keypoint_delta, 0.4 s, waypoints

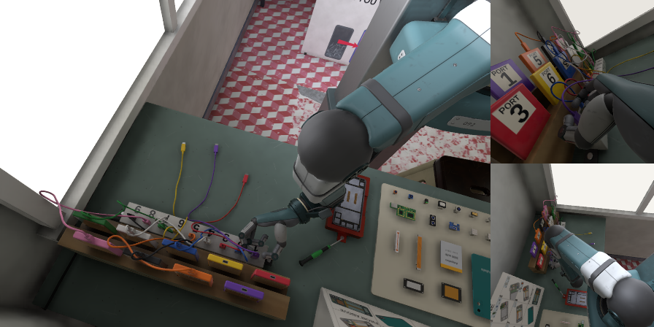R 79 733 125, -33 28 -90, -94 0 35, 9, tips 18 30 106, 18 64 108, 7 43 68. Base. Camera 1599, 7 89 45, 100 -7 0

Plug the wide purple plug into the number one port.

R500500500493500502507500497t499505500i501494500m500500507 B500500500
